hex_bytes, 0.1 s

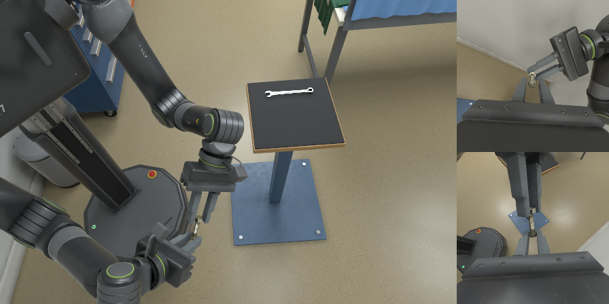R -117 667 174, 42 71 56, 86 -11 -50, 16. L -99 630 215, -30 69 -65, -82 -54 -19, 25. Camera 824, -5 86 51, 100 5 0

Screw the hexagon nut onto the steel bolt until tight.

800800800800800800FF37FB7FF7FC80480D538C5D
